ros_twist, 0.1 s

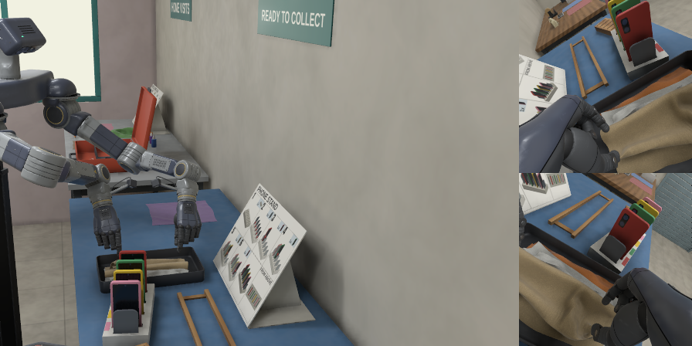R 442 -126 83, 12 14 -98, 51 -86 -6, 18, tips 15 24 124, 15 70 126, 6 44 74, -10 40 66, -22 39 60. L 605 -42 84, -18 -4 -98, -51 86 6, 17, tips 15 -24 124, 16 -69 126, 6 -44 74, -10 -40 66, -21 -39 59. Base. Camera 1176 -1644 820, -19 94 -28, 98 21 4

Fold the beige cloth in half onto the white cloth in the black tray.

right_twist: {linear: {x: 0.019, y: -0.040, z: 0.036}, angular: {x: -0.15, y: -0.05, z: -0.01}}
right_gripper: {position: 0.018}
right_thumb: {thumb_x: 0.000, thumb_y: 0.000, thumb_z: 0.000}
right_index: {index_x: 0.000, index_y: 0.000, index_z: 0.000}
right_middle: {middle_x: 0.000, middle_y: 0.000, middle_z: 0.000}
right_ring: {ring_x: 0.000, ring_y: 0.000, ring_z: 0.000}
right_little: {little_x: 0.000, little_y: 0.000, little_z: 0.000}
left_twist: {linear: {x: 0.004, y: -0.022, z: 0.036}, angular: {x: -0.09, y: -0.07, z: 0.01}}
left_gripper: {position: 0.018}
left_thumb: {thumb_x: 0.000, thumb_y: 0.000, thumb_z: 0.000}
left_index: {index_x: 0.000, index_y: 0.000, index_z: 0.000}
left_middle: {middle_x: 0.000, middle_y: 0.000, middle_z: 0.000}
left_ring: {ring_x: 0.000, ring_y: 0.000, ring_z: 0.000}
left_little: {little_x: 0.000, little_y: 0.000, little_z: 0.000}
cmd_vel: {linear: {x: 0.000, y: 0.000}, angular: {z: 0.00}}
